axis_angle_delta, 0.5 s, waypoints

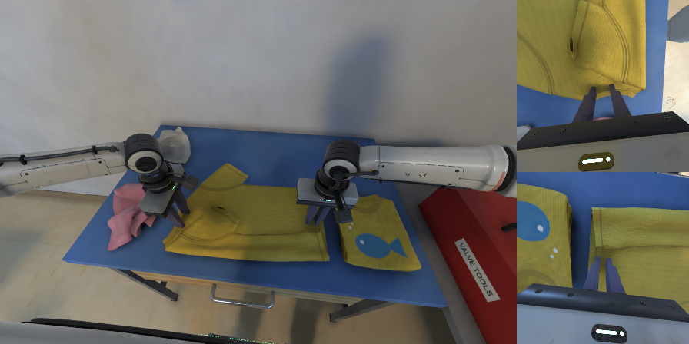R 436 -122 795, 5 0 -100, 2 100 0, 14. L 405 258 794, 1 0 -100, -100 3 -1, 32. Base. Head 6 49. Camera 147 8 1316, 66 7 -75, 10 -99 0

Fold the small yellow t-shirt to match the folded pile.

right position: 1.0 -0.2 2.0; rotation: 0.00 -0.03 -1.00 7.7
left position: 1.7 -0.7 1.9; rotation: 0.00 0.52 -0.85 0.6; gripper: 3.2
base: 0.0 0.0 0.0
head: -0.1 0.0
